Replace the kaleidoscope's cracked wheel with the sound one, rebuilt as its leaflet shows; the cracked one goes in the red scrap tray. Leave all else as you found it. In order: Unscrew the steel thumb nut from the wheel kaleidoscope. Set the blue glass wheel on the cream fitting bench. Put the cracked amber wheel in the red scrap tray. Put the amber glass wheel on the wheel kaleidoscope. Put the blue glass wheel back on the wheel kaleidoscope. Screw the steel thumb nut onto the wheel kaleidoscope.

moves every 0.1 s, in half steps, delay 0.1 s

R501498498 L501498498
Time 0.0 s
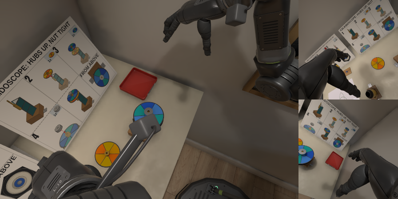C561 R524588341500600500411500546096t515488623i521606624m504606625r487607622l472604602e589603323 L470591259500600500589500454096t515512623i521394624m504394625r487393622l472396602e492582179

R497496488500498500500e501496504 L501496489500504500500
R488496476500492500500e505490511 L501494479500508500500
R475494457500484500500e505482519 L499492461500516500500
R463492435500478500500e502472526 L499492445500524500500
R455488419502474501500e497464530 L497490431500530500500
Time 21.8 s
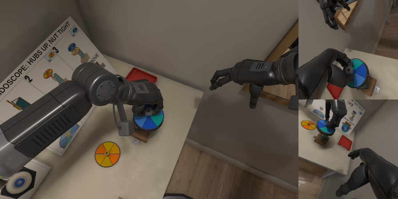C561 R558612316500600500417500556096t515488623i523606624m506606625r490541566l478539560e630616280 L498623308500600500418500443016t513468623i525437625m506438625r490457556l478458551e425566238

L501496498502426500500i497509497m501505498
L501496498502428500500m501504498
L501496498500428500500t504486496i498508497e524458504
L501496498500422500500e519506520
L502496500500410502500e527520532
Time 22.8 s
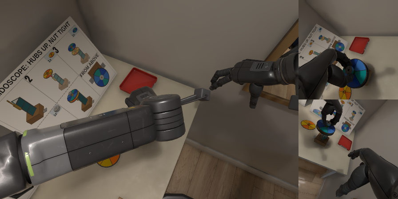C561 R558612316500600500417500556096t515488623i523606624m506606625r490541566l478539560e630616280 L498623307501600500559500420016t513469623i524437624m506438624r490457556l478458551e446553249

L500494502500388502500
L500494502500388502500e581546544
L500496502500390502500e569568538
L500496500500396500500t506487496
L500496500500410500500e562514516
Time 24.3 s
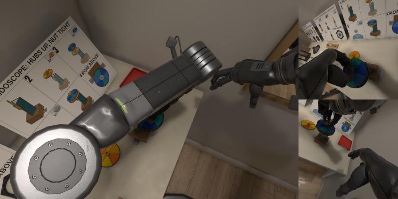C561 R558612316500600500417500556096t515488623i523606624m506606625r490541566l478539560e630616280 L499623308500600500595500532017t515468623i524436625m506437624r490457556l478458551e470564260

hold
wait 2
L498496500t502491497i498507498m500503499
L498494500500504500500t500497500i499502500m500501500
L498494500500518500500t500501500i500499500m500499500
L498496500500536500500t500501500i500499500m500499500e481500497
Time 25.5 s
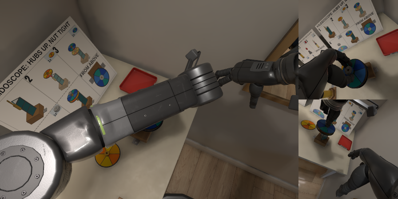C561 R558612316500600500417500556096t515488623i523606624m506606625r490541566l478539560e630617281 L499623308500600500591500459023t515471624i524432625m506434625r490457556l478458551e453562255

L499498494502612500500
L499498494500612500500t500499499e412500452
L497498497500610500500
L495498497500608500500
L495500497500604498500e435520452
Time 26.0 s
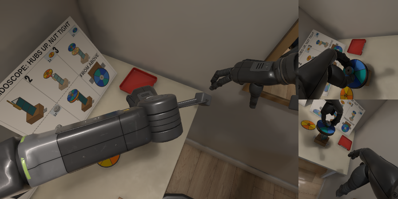C561 R558612316500600500417500556096t515488623i523606624m506606625r490541566l478539560e630617280 L498622308499600500514500401023t516472623i524434625m506434624r490457556l478458551e431564243

L498500499500596498500
L498498500501588498500
L498498500500582498500
L496498501500580498500t500499500
L496500499500582498500e505538511
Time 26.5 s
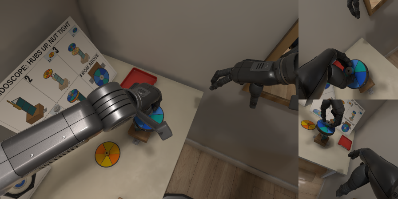C561 R558612316500600500417500556096t515488623i523606624m506606625r490541566l478539560e630616280 L498622307499600500437500422023t516472623i524434625m506434624r490457556l478458551e424571238

L496500499500586500500
L498498500500590500500
L500500498500596500500t499499500e548536544
L501498498500606500500
L501498498500610500500
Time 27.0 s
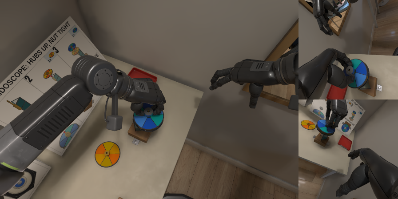C561 R558612316500600500417500556096t515488623i523606624m506606625r490541566l478539560e630616280 L498622308500600501400500491022t516471623i524433625m506434624r490457556l478458551e433580246

L500498498498612500500e606500562
L500498498499606502500
L501498498500594502500e608480545
L501498496500574502500e588476530
L497496497500540502500
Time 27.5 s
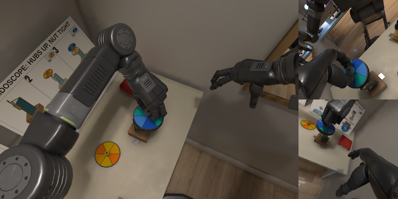C561 R558612316500600500417500556096t515488623i523606624m506606625r490541566l478539560e630616280 L498622308501600500432500574023t515471623i524433625m506434624r490457556l478458551e458578259

Lt500499500
hold
hold
hold
Lt500501501i500501500m500499501r500502505l500502504
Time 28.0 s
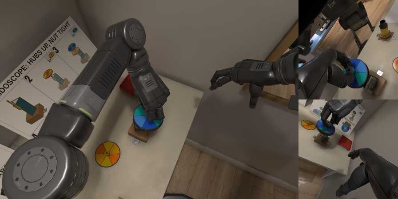C561 R558612316500600500417500556096t515488623i523606624m506606625r490541566l478539560e630616280 L498622308500600500441500581023t515471624i524433625m506434624r490457556l478458551e461577259

L499500496500498502500t500502501i500505500m500503501r500503511l501503509
hold
L497498497500496500500t500499500i500502500m500502500
L498498499500482500500t500493499i499502499m500501499r500499500l500499500
L498498499500464500500t501488497i499504498m500503498r500500497l500500498
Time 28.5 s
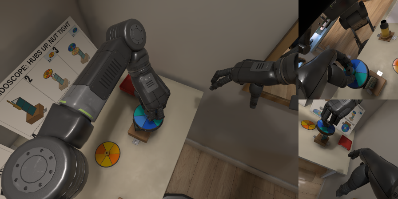C561 R558612316500600500417500556096t515488623i523606624m506606625r490541566l478539560e630616280 L498622308499600500436499577021t515471624i524436626m506436625r490460566l479461560e459577259

L497498497500434500500t501490497l501500497e425502473
L497498497502408500500t501491498i499506499m500505499r500500497l501500497
L497496497502392500500t501491498i499507499m500505499r500500497e389496443
L499496496501388498500t502490497i498508498m500506498r500500497l501500498
L499498496501390498500t502488496r500500497l500500498e415474439
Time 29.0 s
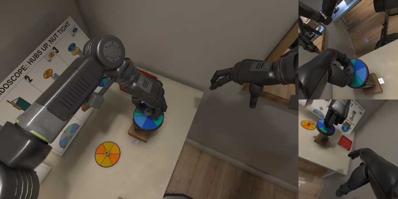C561 R558612316500600500417500556096t515488623i523606624m506606625r490541566l478539560e630616280 L498622308498600500400498509018t514469624i524436626m506436625r490460561l479461556e435577248

L499498496501394498500l500500498
L500496498501406498500r500499497l500500498e460436456
L501496498502416500500l500499498
L501496498502422500500
L501496498502426500500t503488497i499506498r500499498l500499499e515420486
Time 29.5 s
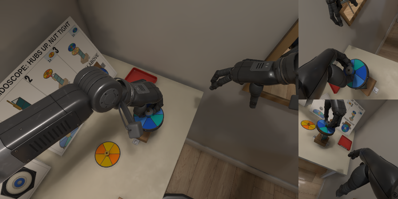C561 R558612316500600500417500556096t515488623i523606624m506606625r490541566l478539560e630616280 L498623308499600500426499433018t514470624i524437625m506437625r490459558l479460552e426561237

L500496498501428498500t503489498m500504499l500499499
L501496498500430500500t503490498i499505499m500503499r500499499e526456504
L501498496500422500500r499498499l500499499e516500515
L501498498500412500500t503488497i499506498m500504498e523514527
L501498498502404500500t503487497i499507498m500505498
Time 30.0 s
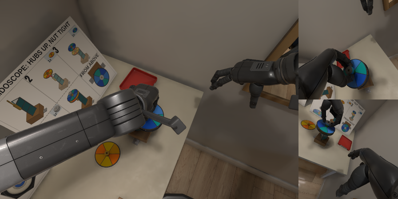C561 R558612316500600500417500556096t515488623i523606624m506606625r490541566l478539560e630616280 L498622308500600500485500401018t514469624i524437625m506437625r490457556l478458551e431553239

L502498500500396500500t504487496m500506498
L502496500500390500500e587486550
L502496500500388500500t504486496m500505498
L502498500500386502500e600496547
L502498500500386500500
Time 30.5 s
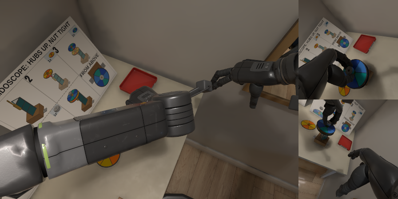C561 R558612316500600500417500556096t515488623i523606624m506606625r490541566l478539560e630616280 L498622308500600500573500431017t514470624i524438625m506437625r490457556l478458551e452551250

L502496500500388500500e569564547
L502496500500388500500e555602546
L500498498498394499500e558578535
L500498498498408499500e565524521
L500498498498434500500t506487496m500507497e553490507
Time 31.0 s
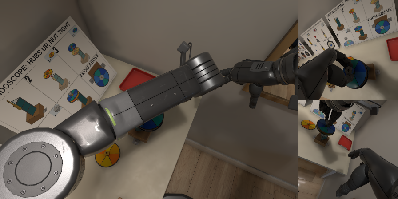C561 R558612316500600500417500556096t515488623i523606624m506606625r490541566l478539560e630616280 L498622308500600501599500517017t514469624i524438625m506435625r490457556l478458551e467564259

L500498498498466500500
hold
L500498498500498498500
hold
hold
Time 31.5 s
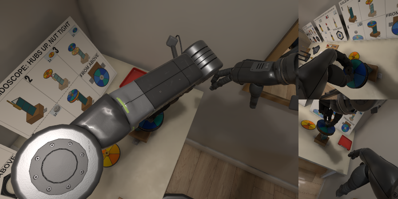C561 R558612316500600500417500556096t515488623i523606624m506606625r490541566l478539560e630616280 L498622308499600501595501532017t515468624i524437625m506435625r490457556l478458551e471563259

L500498498500500500500
hold
hold
hold
L500498498498500499500t504492498i499505498m500505498
L500498498497504497500t501498500i500501500m500501500
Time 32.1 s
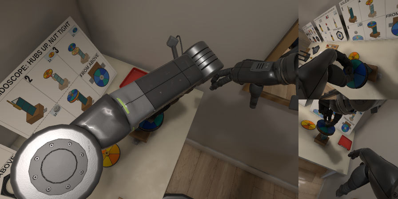C561 R558612316500600500417500556096t515488623i523606624m506606625r490541566l478539560e630616280 L498622308498600502595501531017t515468624i524437625m506435625r490457556l478458551e471563259

L500498498497516497500t500501500i500499500m500499500
L499498496498534499500t500501500i500499500m500499500e479504497
L499498496498566499500t500502500i500498500m500498500
Re502500500 L499500494498594499500t500502500i500497500m500498500e435504485
L499498494498610500500t500502500
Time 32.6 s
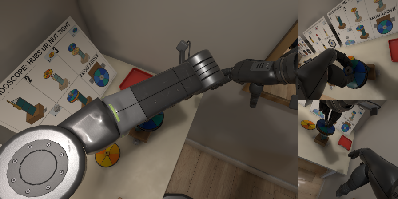C561 R558612317500600500417500556096t515488623i523606624m506606625r490541566l478539560e630616280 L498622308500600501599500488023t515471624i525434626m505432626r490457556l478458551e462563258

L499498494498612500500m500500499
L499494496500610500500
L499498494500610500500t500501500i500499500m500501500r500501501l500500501
L497500497500610500500e412500452
L497500497500610498500l500501501
